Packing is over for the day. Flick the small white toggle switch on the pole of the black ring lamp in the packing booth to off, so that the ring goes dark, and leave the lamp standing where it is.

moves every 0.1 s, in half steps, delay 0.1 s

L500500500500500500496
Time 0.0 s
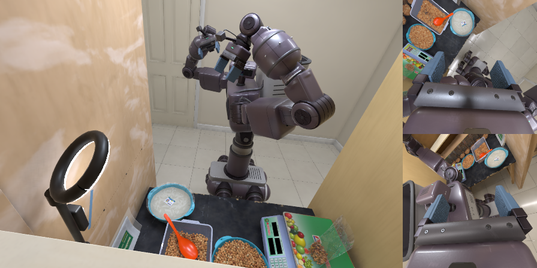C533 R517550539500550413413542524094e488597620 L526551429458590488465496594094e596561385

L490504489497498503500e483510487
L471508470492496509493e466522474
L447516450487494513500e468526473
L429520435484492516493
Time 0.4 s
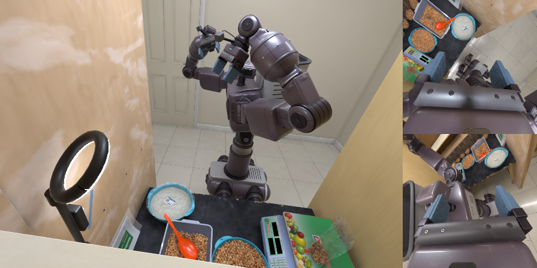C533 R517550539500550413413542525094e488597620 L522552425454588485464498593087e592563382

L419520430483492518500
L414520428485494518497
L410522427486496515500
L408522428488496515497
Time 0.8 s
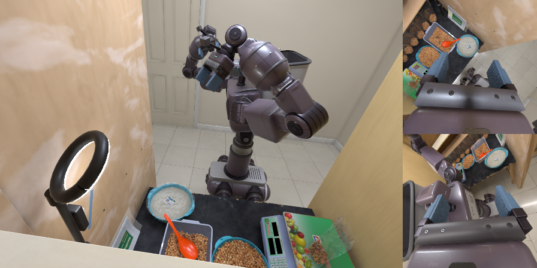C533 R517550539500550413412542525094e488597620 L506556411446580474460503592081e590566379

L409522430490496514500
L410522429492496515500
L410524427494498515500
L411526425494498515500e473504490
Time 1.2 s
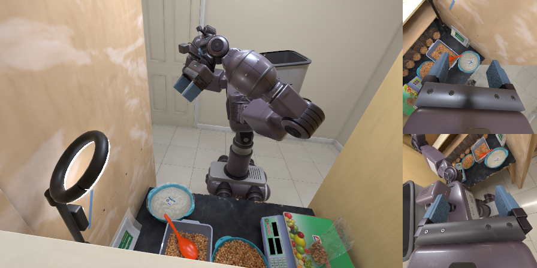C533 R517550539500550413413542525094e488597620 L487561397439572468457505590078e586566378

L417528423494500515500
L420528419495500516500
L427530415496500518500
L432532411496502520500
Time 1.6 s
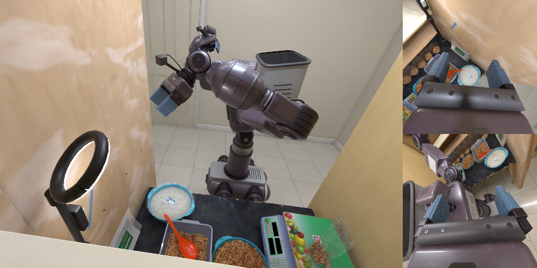C533 R517550539500550413413542525094e488597620 L470567381432565465457503590078e581567376

L443536405495502523500
L452538402494504525500e503512497
L468540399493504530500e512516498
L481542394492506532500e519516500
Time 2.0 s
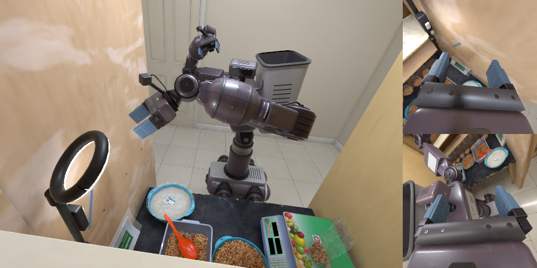C533 R517550539500550413413542524094e487597620 L459574362422552465459500591078e580568376

L496544394491506535500e525516500
L509542396489508535500e525518500
L517540401489510535500
L518540405487510536500
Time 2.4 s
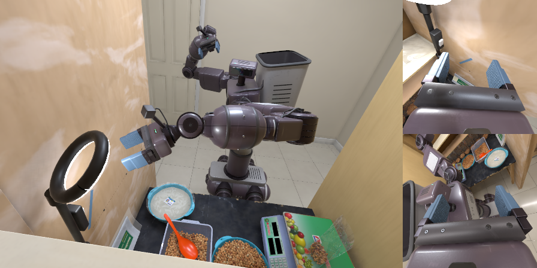C533 R517550539500550413412542524094e487597620 L458583341410530468465496594078e584571375

L513538409487512536500
L508536413486514534500
L500530420487514530500
L487526430490514527500
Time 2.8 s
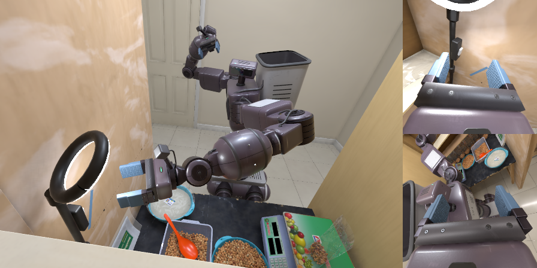C533 R517550539500550413413542525094e487597620 L461591323403504475475497597078e582572375

L479520446492514520500
L476514462492512515500
L482506479495506510500
hold
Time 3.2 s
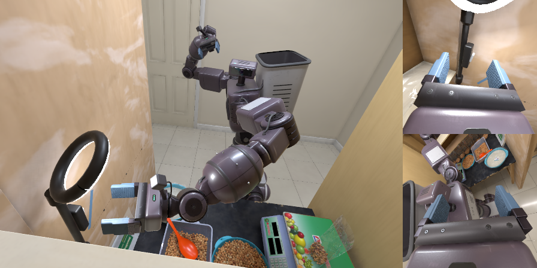C533 R517550539500550413413542525094e487597620 L457595313402490484484500599078e568573372

hold
hold
L496500499
L473496494
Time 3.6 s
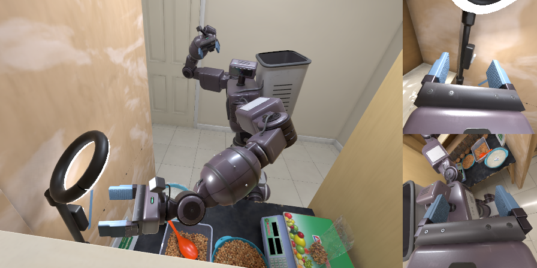C533 R517550539500550413413542525094e487597620 L456595312402489484484500599078e566574371

L447494488499500498500
L430492486
L428496486497500499483
L440496491
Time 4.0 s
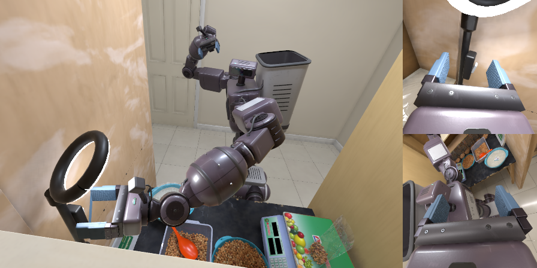C533 R517550539500550413413542524094e487597620 L445594310402490484484501599078e557575371

L458498493
L477498495
hold
hold
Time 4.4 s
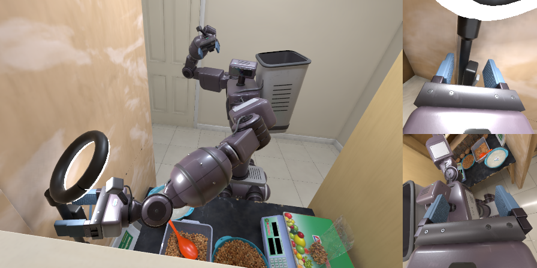C533 R517550539500550413413542525094e487597620 L437594309402490485484501599061e546577371

L502500499500500500470
hold
hold
hold
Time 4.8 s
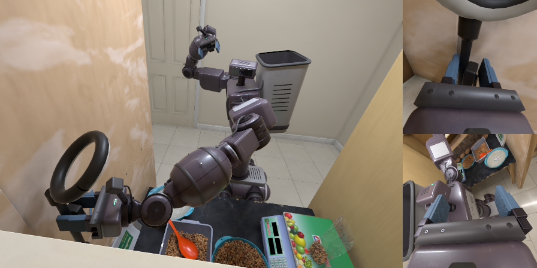C533 R517550539500550413413542525094e487597620 L438593309402490485484501599041e546577371

hold
L500502500502500499500
L499502498506500500500
L501502497511500501500
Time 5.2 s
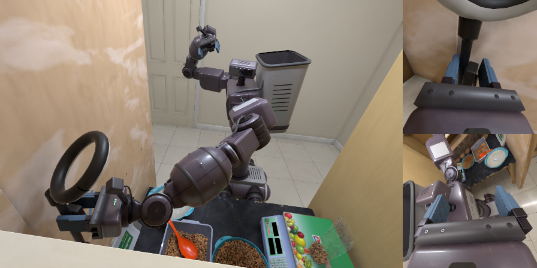C533 R517550539500550413413542524094e487597620 L438593308402490484484500599040e546577371

L499502498511502502500
hold
L500502500504500501500
hold
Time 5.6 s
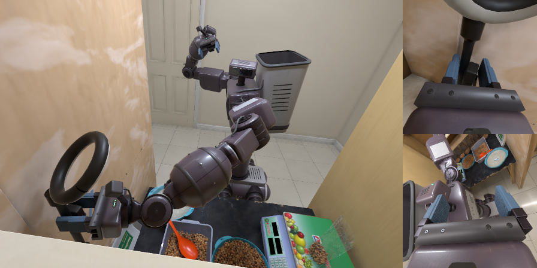C533 R517550539500550413413542524094e487597620 L438593308402489485485495599040e546577371

hold
hold
hold
hold
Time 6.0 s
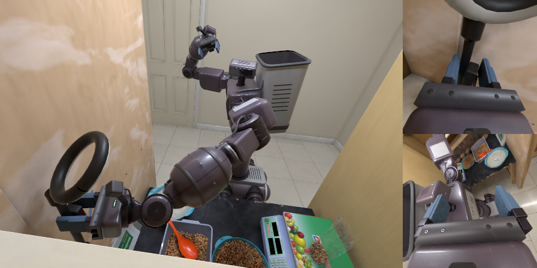C533 R517550539500550413413542524094e487597620 L438593308402489484485495599040e546577371

hold
L500504500504500499528
hold
L500504500502500499500
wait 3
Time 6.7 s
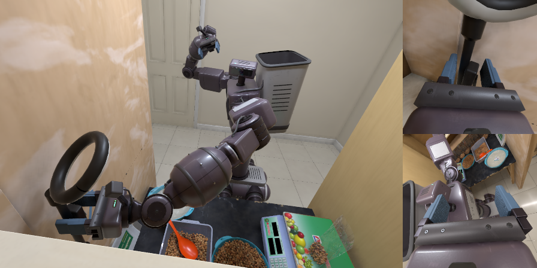C533 R517550539500550413413542524094e487597620 L438594308402490484485495599056e546577371

hold
hold
L509500501502500499526
L528500503501500497500
